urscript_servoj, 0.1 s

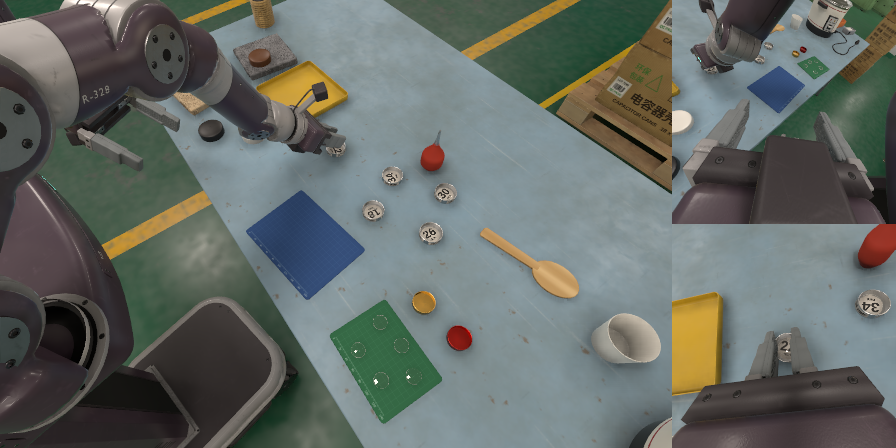R joints -24 52 44 57 -120 27 -32, 616 -43 42, 71 -12 -69, -17 -98 0, 21. L joints 21 13 52 125 -83 -65 -3, 307 68 198, 34 -83 -44, -89 -44 13, 94. Torso joints 755. Camera 233 -453 627, 33 38 -87, 69 -72 -5
servoj([-0.4107, 0.9097, 0.7676, 1.0007, -2.0976, 0.4759, -0.5587]) # right
rq_move(198) # right
servoj([0.3604, 0.2220, 0.9016, 2.1904, -1.4561, -1.1268, -0.0461]) # left
rq_move(0) # left
set_torso([0.755])

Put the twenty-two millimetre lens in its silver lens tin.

servoj([-0.4078, 0.9276, 0.7625, 0.9866, -2.0993, 0.4740, -0.5592]) # right
rq_move(205) # right
